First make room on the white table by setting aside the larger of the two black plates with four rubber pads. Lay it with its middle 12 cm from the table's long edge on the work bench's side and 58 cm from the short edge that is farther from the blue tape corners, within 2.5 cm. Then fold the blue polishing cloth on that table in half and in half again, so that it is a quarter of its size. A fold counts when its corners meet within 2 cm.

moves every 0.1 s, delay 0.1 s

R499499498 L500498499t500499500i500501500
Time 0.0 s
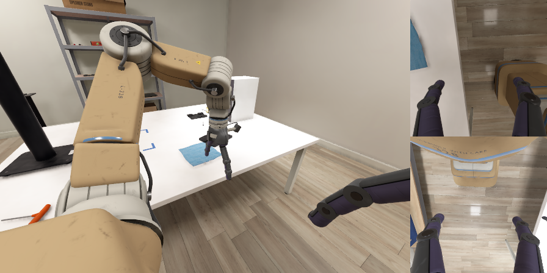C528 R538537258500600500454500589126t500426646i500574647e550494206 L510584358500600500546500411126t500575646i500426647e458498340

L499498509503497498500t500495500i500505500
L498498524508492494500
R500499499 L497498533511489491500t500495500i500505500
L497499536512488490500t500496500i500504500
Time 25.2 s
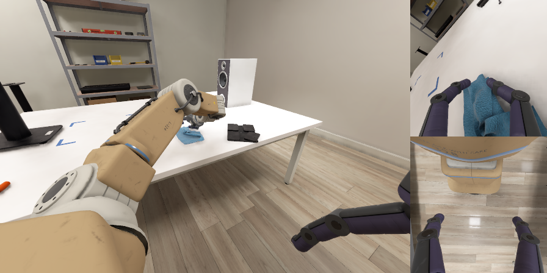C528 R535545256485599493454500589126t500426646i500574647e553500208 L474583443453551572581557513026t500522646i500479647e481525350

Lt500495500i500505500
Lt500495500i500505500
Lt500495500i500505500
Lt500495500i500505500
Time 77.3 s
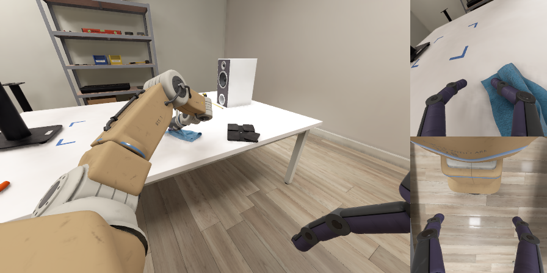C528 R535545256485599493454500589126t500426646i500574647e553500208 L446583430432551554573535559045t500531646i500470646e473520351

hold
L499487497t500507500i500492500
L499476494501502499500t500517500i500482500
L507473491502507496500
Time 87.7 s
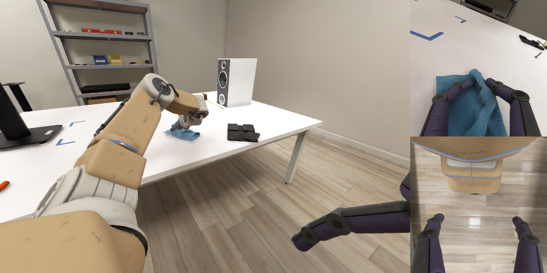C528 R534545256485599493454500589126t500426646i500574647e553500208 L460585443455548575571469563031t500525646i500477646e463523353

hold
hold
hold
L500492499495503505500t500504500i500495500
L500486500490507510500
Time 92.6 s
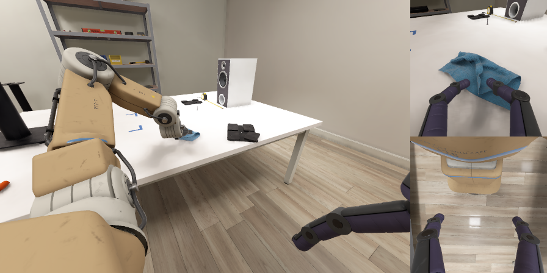C528 R535544256485599493454500589126t500426646i500574647e554500208 L470585417499550587600500501027t500521646i500478646e431510341

L499506499t500501500i500500501
hold
hold
hold
hold
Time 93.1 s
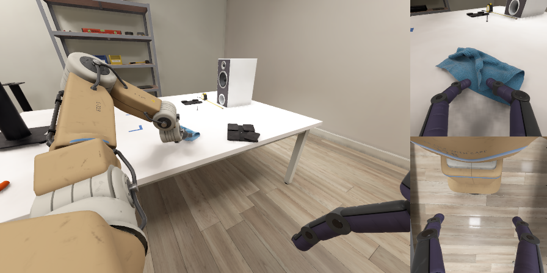C528 R535544256485599493454500589126t500426646i500574647e553500208 L470587417500550586600500501028t500522646i500478647e431511342

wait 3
Lt500496501i500506500
hold
Lt500495500i500506500
Lt500494500i500506500
Lt500494500i500506500
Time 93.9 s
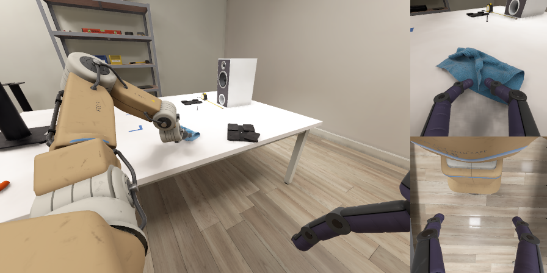C528 R535544256485599493454500589126t500426646i500574647e553500208 L470587417500550586600499501019t500518647i500483647e431511342

Lt500494500i500506500
Lt500498499i500504499
Lt500494498i500509497
Lt500498500i500501500
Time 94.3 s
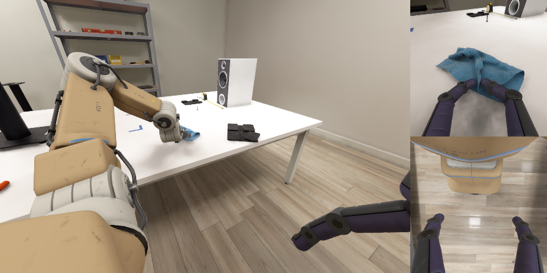C528 R535544256485599493454500589126t500426646i500574647e553500208 L470587417500550586600500501006t500512646i500489647e431511342

hold
Lt500499500i500502500
Lt500495498i500509497
Li500508497
Lt500497499i500505498
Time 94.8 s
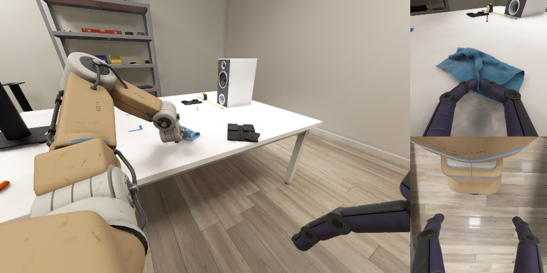C528 R535544256485599493454500589126t500426646i500574647e553500208 L470587417500550586600499501000t500509646i500493646e431511342

Lt500498499i500503499
L500497500t500495498i500507497
Lt500492497i500512495
L502496498501498498500
L506494495501493494500
L508494493501489491500t500492496
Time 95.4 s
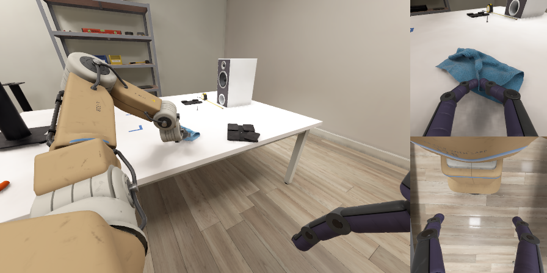C528 R535544256485599493454500589126t500426646i500574647e554500208 L470586417499550587600497503000t500509646i500493646e432512343

L509493493502487489500i500513494
L508494493503486488500e524510514
L507495494504486488500e533500511
L507497494504487489500e540492507
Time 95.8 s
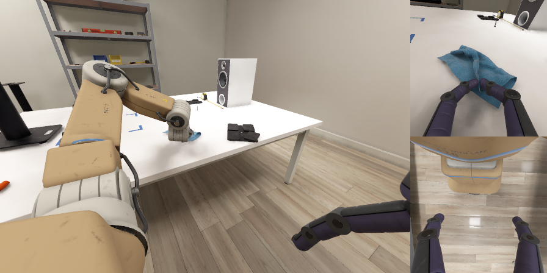C528 R535544256485599493454500589126t500426646i500574647e553500208 L474585415492549587597483519000t500509646i500493646e438515347

L508498493505487489500e545489504
L508499492505487488500e547490501
L508500493505488488500e546492498
L507500493505488488500e544495496
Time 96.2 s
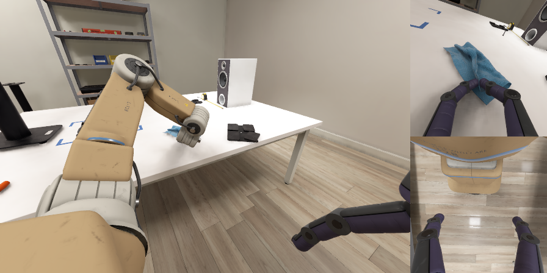C528 R535545256485599493454500589126t500426646i500574647e553500208 L477585412482545588586464536000t500509646i500493646e459511348

L507500493505487488500e544496494
L507499493505487489500e539500494
L507499493505488489500e534502494
L505499494504490491500e525503495
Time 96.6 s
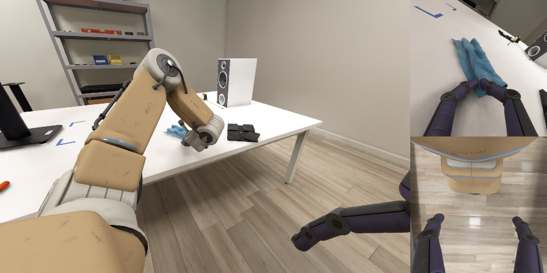C528 R534545256485599493454500589126t500426646i500574647e553500208 L480585410474542587572448547000t500509646i500494646e475509345

L502498497502495495500e514502497
hold
hold
hold
